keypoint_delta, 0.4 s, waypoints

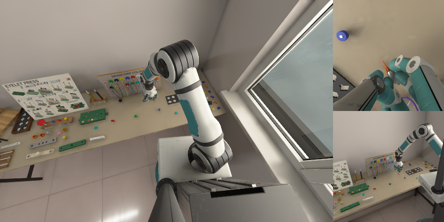R -123 762 534, 0 100 3, -30 -3 95, 26, tips 0 28 100, 15 -5 147, 11 14 147, -10 13 146, -15 -5 147. Base. Camera 837, 0 88 48, 100 0 0

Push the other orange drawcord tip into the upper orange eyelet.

R496362559499501525508499496t500500501i500500500m486499495r513498495l500500501 B500500500
